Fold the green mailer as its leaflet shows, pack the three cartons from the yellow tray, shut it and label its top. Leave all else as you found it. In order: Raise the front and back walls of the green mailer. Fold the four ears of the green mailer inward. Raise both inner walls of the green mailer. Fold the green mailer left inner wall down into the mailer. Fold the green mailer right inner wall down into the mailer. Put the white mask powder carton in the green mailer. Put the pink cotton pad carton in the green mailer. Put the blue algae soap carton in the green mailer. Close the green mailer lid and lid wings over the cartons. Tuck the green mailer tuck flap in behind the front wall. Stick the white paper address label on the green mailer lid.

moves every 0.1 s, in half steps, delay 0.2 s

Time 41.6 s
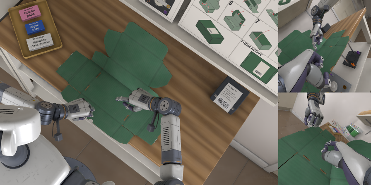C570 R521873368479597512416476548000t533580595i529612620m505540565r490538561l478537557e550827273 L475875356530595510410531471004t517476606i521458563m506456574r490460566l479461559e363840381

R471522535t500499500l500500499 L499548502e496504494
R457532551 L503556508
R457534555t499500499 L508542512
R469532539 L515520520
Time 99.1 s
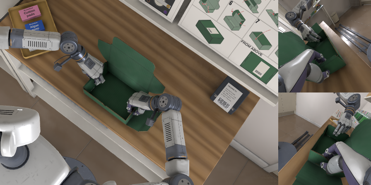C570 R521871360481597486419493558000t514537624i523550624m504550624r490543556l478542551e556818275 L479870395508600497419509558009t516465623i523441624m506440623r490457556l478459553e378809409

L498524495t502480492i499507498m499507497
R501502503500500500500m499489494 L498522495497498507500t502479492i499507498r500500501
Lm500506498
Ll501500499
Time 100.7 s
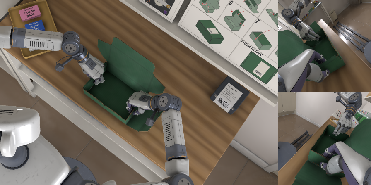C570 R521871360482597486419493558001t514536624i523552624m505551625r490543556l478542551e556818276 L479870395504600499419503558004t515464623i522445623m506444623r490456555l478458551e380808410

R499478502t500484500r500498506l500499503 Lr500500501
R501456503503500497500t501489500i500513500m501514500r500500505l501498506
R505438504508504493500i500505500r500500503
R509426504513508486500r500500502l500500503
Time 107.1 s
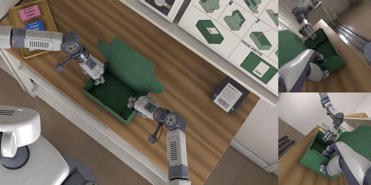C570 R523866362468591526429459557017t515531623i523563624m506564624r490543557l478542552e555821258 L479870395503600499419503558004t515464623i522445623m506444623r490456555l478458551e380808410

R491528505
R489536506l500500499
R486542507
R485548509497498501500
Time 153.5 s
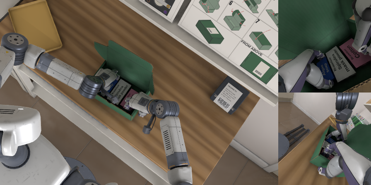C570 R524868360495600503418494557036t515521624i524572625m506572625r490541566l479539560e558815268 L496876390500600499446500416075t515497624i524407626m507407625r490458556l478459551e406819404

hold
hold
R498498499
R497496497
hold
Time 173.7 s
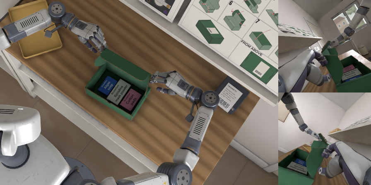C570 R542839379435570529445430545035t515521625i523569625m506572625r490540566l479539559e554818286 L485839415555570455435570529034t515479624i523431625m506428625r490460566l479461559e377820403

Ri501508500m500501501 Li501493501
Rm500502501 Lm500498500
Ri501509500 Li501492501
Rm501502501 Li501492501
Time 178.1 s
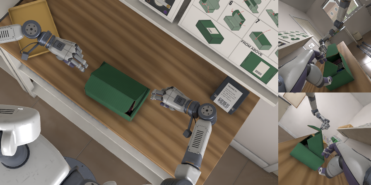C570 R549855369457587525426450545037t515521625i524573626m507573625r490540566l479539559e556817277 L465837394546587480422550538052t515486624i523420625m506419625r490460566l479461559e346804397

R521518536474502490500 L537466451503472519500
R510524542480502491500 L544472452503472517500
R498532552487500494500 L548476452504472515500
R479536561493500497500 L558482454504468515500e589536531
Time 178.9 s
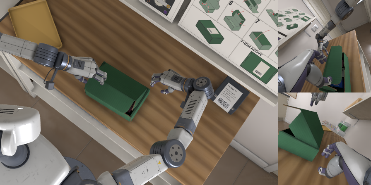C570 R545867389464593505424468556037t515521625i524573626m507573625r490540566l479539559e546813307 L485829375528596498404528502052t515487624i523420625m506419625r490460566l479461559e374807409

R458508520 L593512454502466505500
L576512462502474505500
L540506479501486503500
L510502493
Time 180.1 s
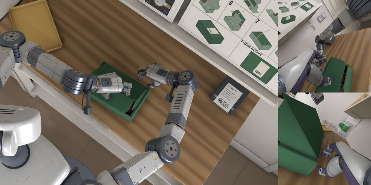C570 R534869395464593505424468556037t515521625i524573626m507573625r490540566l479539559e544815308 L505831365523597505405524479052t515487624i523420625m506419625r490460566l479461559e407817405

hold
R490502498 L502510501
R478502495 L501520503
R473504492 L500524504
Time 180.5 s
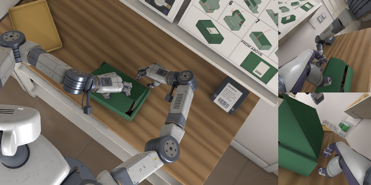C570 R534870395464593505424468556037t515521625i524573626m507573625r490540566l479539559e544816308 L505832365523597505405524479052t515487624i523420625m506419625r490460566l479461559e406817405

R475504493 L500524504501500498500
R482502496 L500526504502498486500
L498530505505498474500
L495530506508500468500
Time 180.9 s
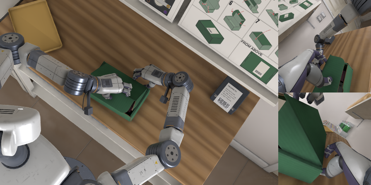C570 R529870393464593505424468556037t515521625i524572626m507573625r490540566l479539559e545818304 L505837366527596506406527479053t515487624i523420625m506419625r490460566l479461559e403820404

L496528509509500467500
L498526510508500468500
L500524511507500470500
L503520512505500474500t498497500e454526475
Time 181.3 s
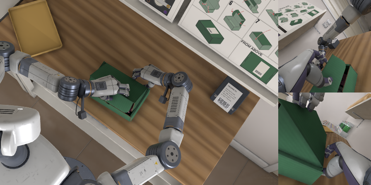C570 R529870393464593505424468556037t515521625i523571626m507573625r490540566l479539559e545818304 L505842368547588511415548480054t516489624i523420625m506419625r490460566l479461559e390829399

Ri501502500 L503518512505500478500
L502512510504500486500
Lt497496500
Ri501502500
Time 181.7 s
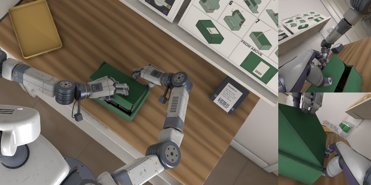C570 R529870393464593505424468556037t515521625i523572625m507573625r490540566l479539559e545818304 L506845369559580513422561482053t517488624i523420625m506419625r490460566l479461559e383834394

Lt496497500
Lt496497500
Ri501502500 Lt496497500
hold
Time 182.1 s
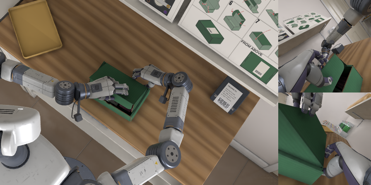C570 R529870393464593505424468556037t515521625i523572625m507573625r490540566l479539559e545818304 L506845370559579513423561482053t516487625i523420625m506419625r490460566l479461559e383834394

L501508503501500498500t496497500
L500518500502500496500
L499528497
L495532496
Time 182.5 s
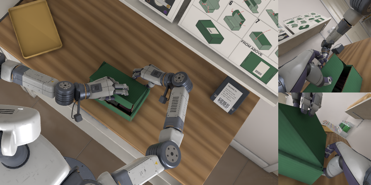C570 R529870393464593505424468556037t515521625i524572625m507573625r490540566l479539559e545818304 L506846369560579513423562482051t515486625i523420625m506419625r490460566l479461559e382835393

L494534493
L495530491499500502500
L497522492500500504500t497500499
Ri501502501 L496514494499500506500i500502500
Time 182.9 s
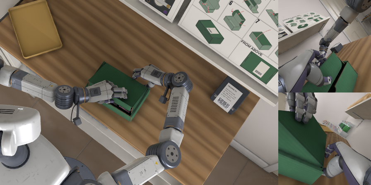C570 R529870393464593505424468556037t515521625i524572625m507573625r490540566l479539559e545818304 L504852367560579513423562482051t515485625i523418625m506419625r490460566l479461559e380838389

L494510493497500516500
L493508490493500530500i501503500
L494510489492500538500
L496514489492500538500t498500500i501504500e552468536
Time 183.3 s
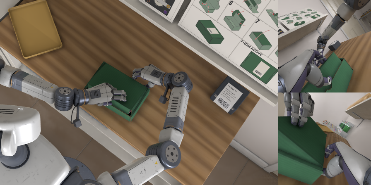C570 R529870393464593505424468556037t515521625i524573626m507573625r490540566l479539559e545818304 L503855366551585511417552480052t514486624i523417625m506419625r490460566l479461559e383836391

L497522492492502538500t501501500i500505500
Ri500499500 L498526495492502536500t503501501
Ri499499499 L498526495495500526500
L499524497497500516500i500503500m501501500
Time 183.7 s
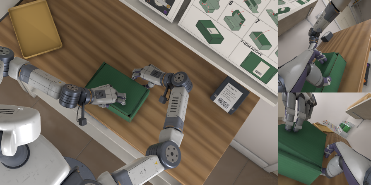C570 R529870393464593505424468556038t515521625i524574626m507573625r490540566l479539559e545818304 L501859364527596506406527479052t513486624i524420625m506419625r490460566l479461559e393831397

L500516500i500501500
Li500499500m501502500
R502502501 L500512500i500498500
Li499498500m500503501
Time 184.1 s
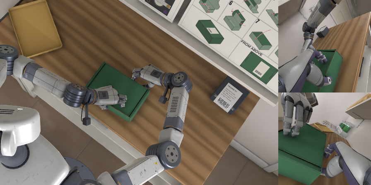C570 R529870393464593505424468556037t515521625i524573625m507573625r490540566l479539559e545818304 L501861364521598505405522478051t515486625i524422625m506418625r490460566l479461559e396830398

Ri500499500
Li499497501m500504501
Rt500502500i500498500m500498500 L498508499t500495500i500504500m500505501
Rt500506499i500499500 L498494504498502504500
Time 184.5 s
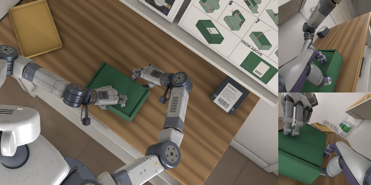C570 R529870393464593505424468556037t515521625i523572625m507573625r490540566l479539559e545818304 L501861364521598505405522478052t515486625i523419626m506418625r490460566l479461559e396830398

Rt500501500m500499500 L499478508498506504500t500495499i500505499m500505500
L496468523498514504500t500496500i500504500m500506500
R503498499 L493464534498522504500t500499499i500501500m500502499
R522492495499500502500 L490470546499528506500t501490499i500505500m500505499r500500498l500500499
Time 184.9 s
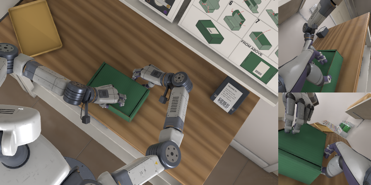C570 R529870393464593505424468556033t515523624i523571625m507571625r490540566l479539559e545818304 L501858365519598504403520483041t515481624i523425625m506423625r490460566l479461559e395827400

R546484490500498504500 L489476550499532506500t500497500i500502500m500502500r500500499l499500500
R567472473 L490478552499534506500t501488498i500506499m500507499r500499498l500500499
R576460458501498503500 L490476552499536506500t499504500i500499500m500500501r500500501l500500501
R578454445504504502500e542476451 L490476552500536504500
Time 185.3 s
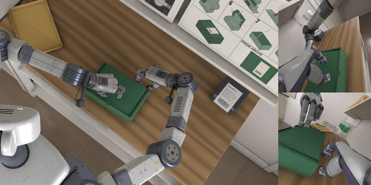C570 R537867391462592505424466555034t515522625i523571625m507571625r490540566l479539559e546816305 L498853375515599500401515505030t516474624i523429625m506428625r490460565l478461559e390814408

R569454444505510502500 L488476552500536504500t499507501
R553460445511520505500 L488478552499534506500
R538466449519532506500 L489478550499532506500
R526470452527542508500 L493484530500522504500e506478507
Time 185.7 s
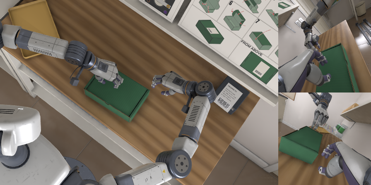C570 R551858380461591512429462559034t515522625i523571625m507571625r490540566l479539559e554813291 L495848386511599497405512529036t515478624i523428625m506427626r490460566l479461560e387803412

R517472453531546510500 L498492510e505486504
R513472451531548510500
R514474454531550510500 L499502497500502500500
R525484459530550507500
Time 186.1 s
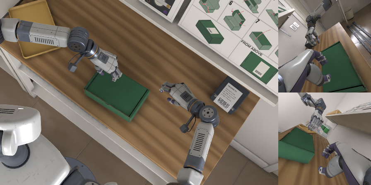C570 R556851371465584542452446569034t515522625i523571625m507571625r490540566l479539559e557818262 L495845390509600496408510538036t515479624i523428625m506427626r490460566l479461560e388800413

R541496462530548507500 L500502500500500500500
R564508465527546503500
R580518468525546503500e444562459
R590524471524546500500e431578482
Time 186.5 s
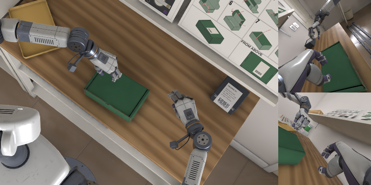C570 R565849364481571568479430568034t515522625i523571625m507571625r490540566l479539559e550823242 L494846390509599496408510539036t515479624i523428625m506427626r490460566l479461560e388800413

R595528470524548500500e425584501
R596528471524548500500e424582523
R596530473524548500500e428574538
R596530473524546500500
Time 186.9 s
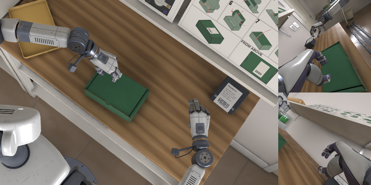C570 R585853358506558581501419558034t515522625i523571625m507571625r490540566l479539559e536839241 L495846390509599496408510539036t515479624i523428625m506427626r490460566l479461560e388800413

R592528476522544499500e439558571
R559520487515530500500e458540560
Re480518530
R503498503
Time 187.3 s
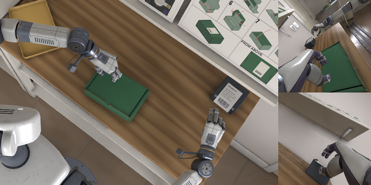C570 R604858352530546584516411543034t515522625i523571625m507571625r490540566l479539559e524850252 L495846390509600496408510539036t515479624i523428625m506427626r490460566l479461560e388800413

hold
hold
hold
R498500504
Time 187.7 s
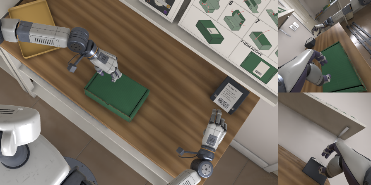C570 R604858353531545584516411542034t515522625i523571625m507571625r490540566l479539559e524851253 L495846390509600496408510539036t515479624i523428625m506427626r490460566l479461560e388800413

R497500503
hold
R499500502
hold
hold
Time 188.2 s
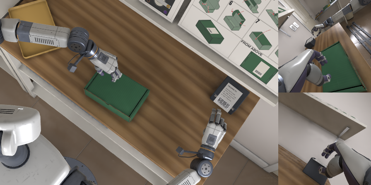C570 R604858353531545584516411542034t515522625i523571625m507571625r490540566l479539559e524851253 L495846390509600496408510539036t515479624i523428625m506427626r490460566l479461560e388800413

R519510522
R537518543
R542518552 L501500503
R537514543
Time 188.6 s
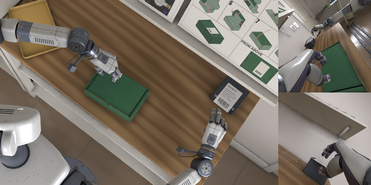C570 R606859356531545584516411542034t515522625i523571625m507571625r490540566l479539559e526850260 L494846390509600496408510539036t515479624i523428625m506427626r490460566l479461560e388800413

R529508533
R523504526
R513502515
hold
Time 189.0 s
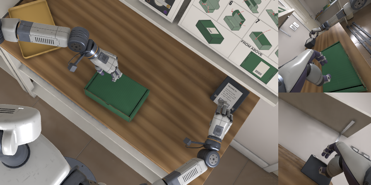C570 R614862365531545584516411542034t515522625i523571625m507571625r490540566l479539559e532846271 L495846390509600496408510539036t515479624i523428625m506427626r490460566l479461560e388800413

R502500501
hold
Rt500505500i500496500m500495500
hold
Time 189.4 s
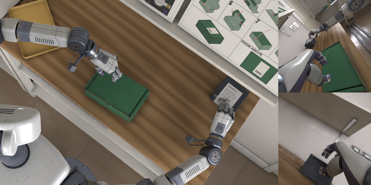C570 R615862366531545584516411542034t515522625i523571625m507571625r490540566l479539559e532845272 L495846390509600496408510539036t515479624i523428625m506427626r490460566l479461560e388800413

Rt500505500i500496500m500495500
Rt500505500i500496500m500495500
Rt500505500i500496500m500495500
Rt500505500i500496500m500495500
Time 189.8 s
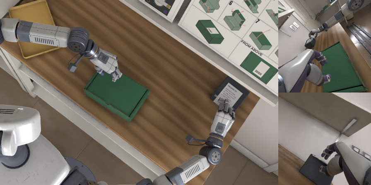C570 R615862366531545584516411542022t515528625i523566625m507565625r490540566l479539559e532845272 L495846390509600496408510539036t515479624i523428625m506427626r490460566l479461560e388800413

Rt500505500i500496500m500495500
Rt500505500i500496500m500495500
Rt500505500i500496500m500495500
Rt500505500i500496500m500495500
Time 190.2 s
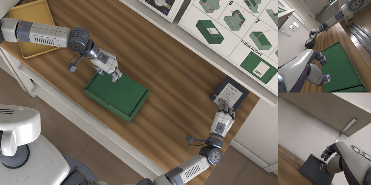C570 R615862366531545584516411542010t515535625i524561625m507558625r490540566l479539559e532845272 L495846390509600496408510539036t515479624i523428625m506427626r490460566l479461560e388800413

Rt500505500i500496500m500495500
Rt500505500i500496500m500497500
Rt500500499i500496500m500500499
Ri500495500
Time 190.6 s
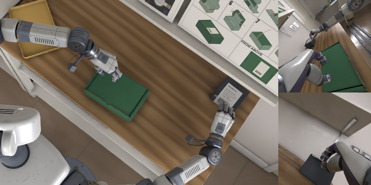C570 R615861366531545584516411542002t515539625i524556625m507555626r490540566l479539559e532845272 L495846390509600496408510539036t515479624i523428625m506427626r490460566l479461560e388800413

Rt500504499i500499500m499497499
Rt500510498i499499499m499495499r500500499
Rt501515496i499498498m499494498r500500497l500500497
Ri499495498m500492497
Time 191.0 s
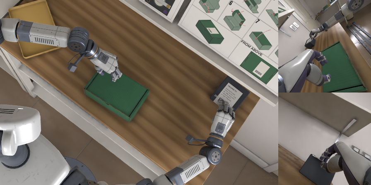C570 R615862366531545584516411542000t515540625i524555626m506555626r490540566l479539559e532845272 L495846390509600496408510539036t515479624i523428625m506427626r490460566l479461560e388800413

Ri499493497m500492496r500500497l501500497
Rt501510496r500500497l501501498
Rm499492496l501501498
Rr500500497l500500498
Rl500500498
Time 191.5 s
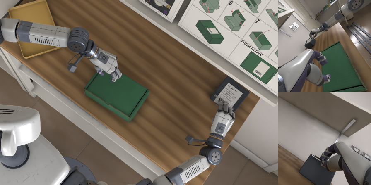C570 R615861366531545584516411542000t515542624i524555625m507555626r490540561l479540555e532845272 L495846390509599496408510539036t515479624i523428625m506427626r490460566l479461560e388800413

Ri499495498r500501497l500500498
hold
hold
Rr500501498l500501499
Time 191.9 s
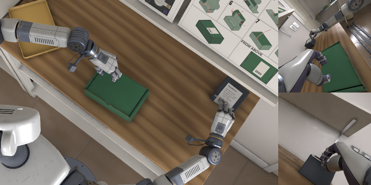C570 R615861366531545584516411542000t515542624i524555625m507555626r490541558l479540553e532845272 L494846390509599496408510539036t515479624i523428625m506427626r490460566l479461560e388800413

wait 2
Ri498494498r499501499l500501499
R500502500
R501484503
R503464503
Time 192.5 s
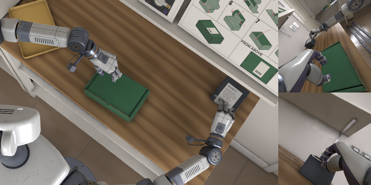C570 R615861366531545584516411542000t515542624i523555625m507554626r490542556l478542551e532845272 L495846390509599496408510539036t515479624i523428625m506427626r490460566l479461560e388800413

R506446507e514490478
R506438507e518488475
R503430503503500499500e514490478
R496430498507500499500e507496479
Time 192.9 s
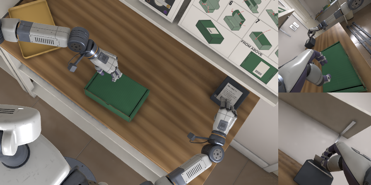C570 R616852367531545584516411543000t515543624i523555625m506553625r490543556l478542551e535844269 L495846390509600496408510539036t515479624i523428625m506427626r490460566l479461560e388800413

R476438489512500497500e488510473 L500500500
R452452480515500496500e465526465
R422472474513500499500e444538453
R402488469512500503500e429542444
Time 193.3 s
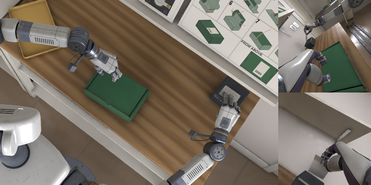C570 R611839365532539587514408536000t515543624i523555625m506553625r490543556l478542551e533846263 L495846390509600496408510539036t515479624i523428625m506427626r490460566l479461560e388800413

R391500468509498504500e420540444
R391504470509498504500e415536451
R390504472509500504500e411530455
R390504472507500503500e407526458
